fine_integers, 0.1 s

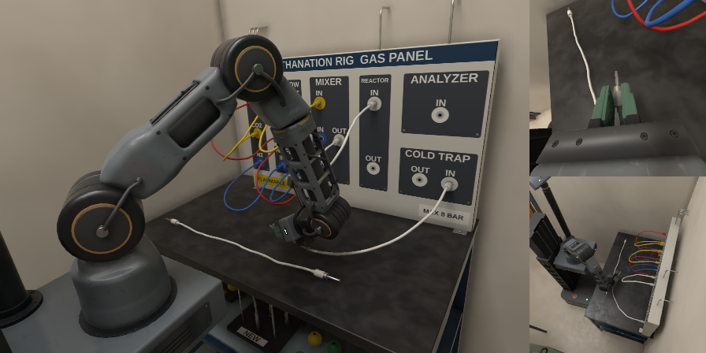R 448 -56 63, 26 83 -50, 95 -31 -2, 14. Base. Camera -157 -483 485, 74 57 -35, 58 -81 -10
44829,-5560,6272,-18629,-13350,-10601,1435,0,0,0

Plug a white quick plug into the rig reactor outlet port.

43416,-7380,8125,-19547,-11605,-11322,0,-8,0,4
